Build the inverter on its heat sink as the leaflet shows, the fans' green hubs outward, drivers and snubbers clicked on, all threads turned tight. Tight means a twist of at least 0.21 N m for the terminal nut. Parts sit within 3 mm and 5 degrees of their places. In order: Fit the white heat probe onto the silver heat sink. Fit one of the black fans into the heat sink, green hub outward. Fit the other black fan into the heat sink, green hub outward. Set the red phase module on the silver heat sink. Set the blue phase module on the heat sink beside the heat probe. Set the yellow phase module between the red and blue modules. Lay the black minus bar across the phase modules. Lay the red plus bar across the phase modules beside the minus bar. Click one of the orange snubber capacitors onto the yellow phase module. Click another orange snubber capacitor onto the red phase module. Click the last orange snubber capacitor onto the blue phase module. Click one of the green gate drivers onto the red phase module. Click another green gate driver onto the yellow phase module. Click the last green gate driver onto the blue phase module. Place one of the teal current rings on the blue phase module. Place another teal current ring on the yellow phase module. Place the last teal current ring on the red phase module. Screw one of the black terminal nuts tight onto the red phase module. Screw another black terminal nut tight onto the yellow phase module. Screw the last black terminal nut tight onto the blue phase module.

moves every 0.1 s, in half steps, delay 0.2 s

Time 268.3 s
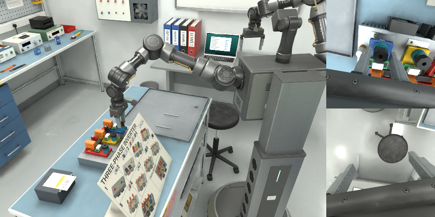C534 R631651626500600500400500495110e681565578 L439710522501600501466501406037e485616556

L502498500500402500500
L502498500500388500500
L500500500500380500500
L498500500500378500500
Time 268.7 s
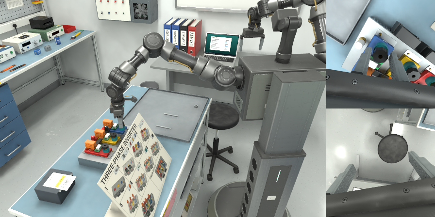C534 R631651626500600500400500495110e681565578 L439710522500600501528501404037e486611552

L500500500500378500500
L502500500500380500500e507476481
L502498500500376500500
L500498500500378500500
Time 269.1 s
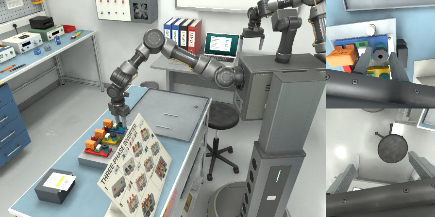C534 R631651626500600500400500495110e681565578 L439710522499600501591501459037e487605547

L500500500500378500500
L500500500500378500500
L500498500498378500500e504484475
L500498500498378500500
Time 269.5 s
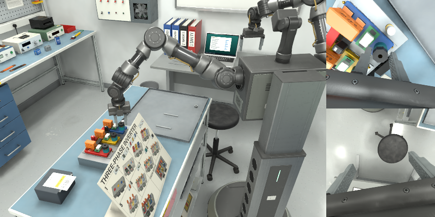C534 R631651626500600500400500495110e681565578 L439710522499600501594501533037e488601543

L502500500500380500500
L502500500500378500500
L500500500500378500500e502490469
L500498500500378500500
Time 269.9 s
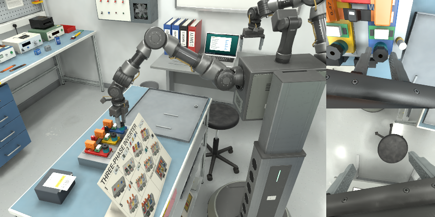C534 R631651626500600500400500495110e681565578 L439710522499600499526501596037e489597534

L500498500500376500500
L502500500500378500500
L502500500500378500500
L502500500500378500500e501502465
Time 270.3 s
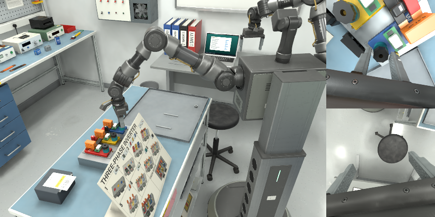C534 R631651626500600500400500495110e681565578 L439710522500600499443500582037e490596527

L500498500500378498500
L500498500498378498500
L500500500498378500500
L500500500500380500500
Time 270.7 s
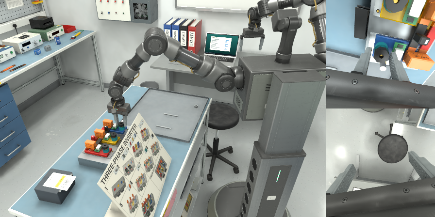C534 R631651626500600500400500495110e681565578 L439710522501600500402501520037e490596521

L500500500500378500500e499510464
L500500500500378500500
L500500500500378500500
L500500502500380500500
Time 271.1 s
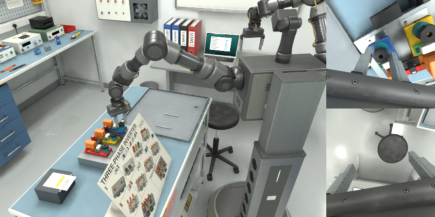C534 R631651626500600500400500495110e681565578 L439710522501600500428501430037e490599511

L500500500500378500500
L500500500500384500500
L502498500500412500500e495532456
L500498500500442500500e495542452
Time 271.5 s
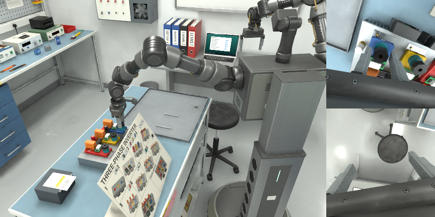C534 R631651626500600500400500495110e681565578 L439710522500600501495501400037e489602504

L500500500500460500500e492562445
L500502500500464500500e489584439
L500500502500470500463e486592449
L502500500
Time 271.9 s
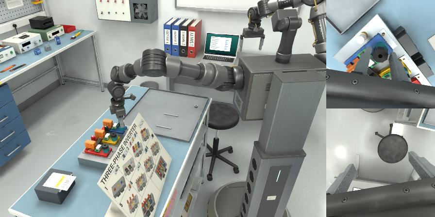C534 R631651626500600500400500495110e681565578 L439710522500600501537501407037e489610494

L502500500498496498500
hold
hold
L502500500500500500500
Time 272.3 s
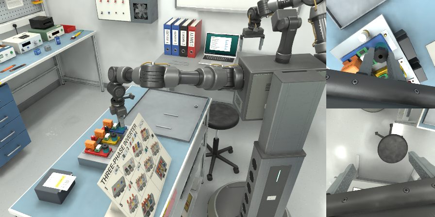C534 R631651626500600500400500495110e681565578 L439710522500600501546501411026e487622487

hold
hold
L502500500500532500500
L502500500500566500500
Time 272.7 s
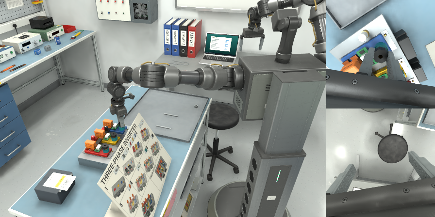C534 R631651626500600500400500495110e681565578 L439710522500600501546501411026e487622487

L502500500500596500500
L502500500500608500500
L502500500500616500500
L502500500500618500500
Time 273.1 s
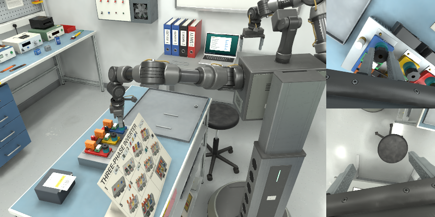C534 R631651626500600500400500495110e681565578 L439710522501600501499501400026e487619489

L502498500500618500500
L502498500500616500500
L502498500500616500500
L502498500500618500500
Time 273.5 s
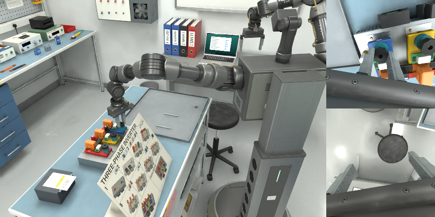C534 R631651626500600500400500495110e681565578 L439710522501600500426501433026e488614493

L502498500500618500500
L502498500500616500500
L502498500500616500500
L502498500500618500500
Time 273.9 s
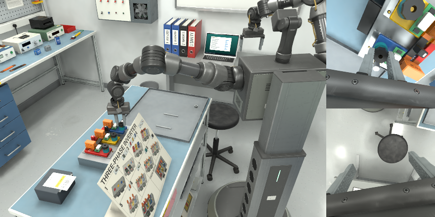C534 R631651626500600500400500495110e681565578 L439711522501600499400501510026e488608497

L502498500500618500500
L502498500500616500500
L502498500500618500500
L502498500500618500500
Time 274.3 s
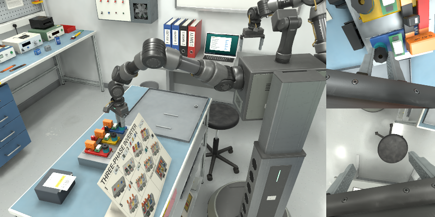C534 R631651626500600500400500495110e681565578 L439711522500600499448501586026e489602504

L502498500500616500500
L502498500500616500500
L502498500500618500500
L502498500500616500500
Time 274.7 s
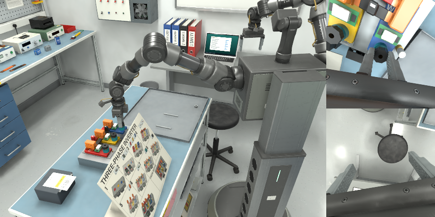C534 R631651626500600500400500495110e681565578 L439711522499600499529501596026e490599511

L502498500500616500500
L502498500500618500500
L502498500500618500500
L502498500500618500500
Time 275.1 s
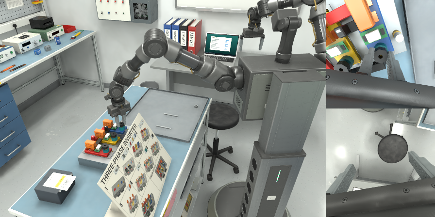C534 R631651626500600500400500495110e681565578 L439711522499600500585501553026e490597516

L502498500500616500500
L502498500500616500500
L502498500500618500500
L502498500500614500500
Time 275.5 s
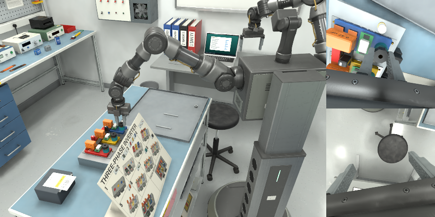C534 R631651626500600500400500495110e681565578 L439711522499600501596501473026e490596523

L502498500500604500500
L502498500500586500500
L502496500500554500500
hold
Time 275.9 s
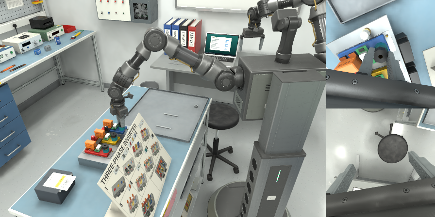C534 R631651626500600500400500495110e681565578 L439711522500600501552501414026e489597530

hold
hold
L502496500500504500512
hold
hold
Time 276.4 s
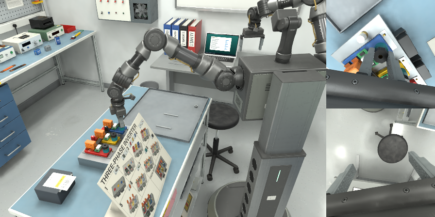C534 R631651626500600500400500495110e681565578 L439711522500600501538501408026e489597532

hold
hold
hold
hold
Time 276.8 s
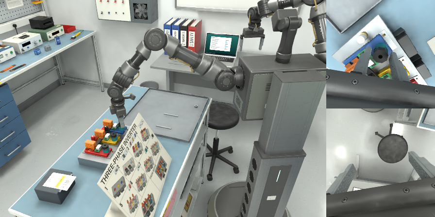C534 R631651626500600500400500495110e681565578 L439710522500600501537501407038e489597532

hold
L502474500
L501446496
L501414482
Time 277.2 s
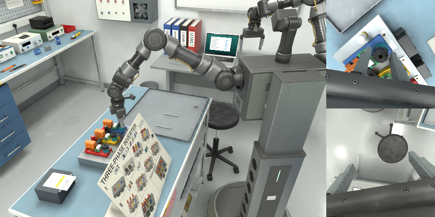C534 R631651626500600500400500495110e681565578 L439710522500600501537501407038e489597532

L505394467500500500522
L505382453
L505386449
L503410455
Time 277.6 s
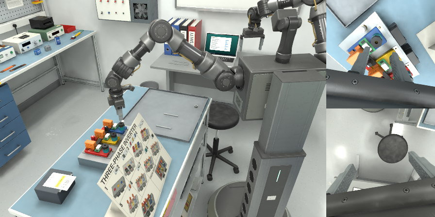C534 R631651626500600500400500495110e681565578 L440689516500600501537501407058e498585529

L503436467e523478491
L502468484
L499488494
hold
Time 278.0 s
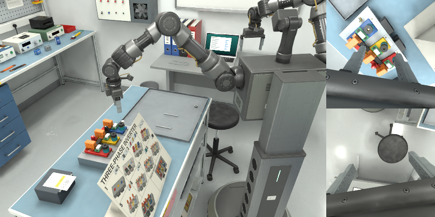C534 R631651626500600500400500495110e681565578 L441675509500600501537501407060e503580526

hold
hold
hold
hold
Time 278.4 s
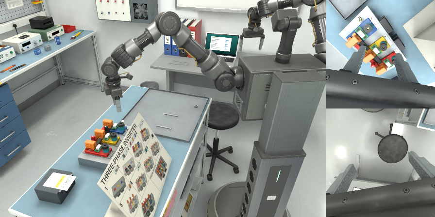C534 R631651626500600500400500495110e681565578 L440674509500600501537501407060e503579526

hold
hold
hold
hold
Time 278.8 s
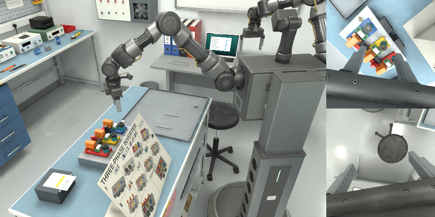C534 R631651626500600500400500495110e681565578 L440674509500600501537501407060e503579526

hold
hold
hold
hold
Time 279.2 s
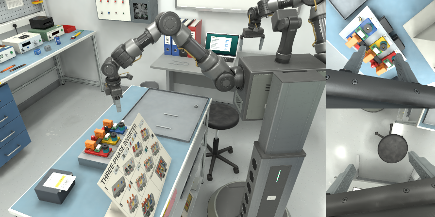C534 R631651626500600500400500495110e681565578 L440674509500600501537501407060e503579526

done
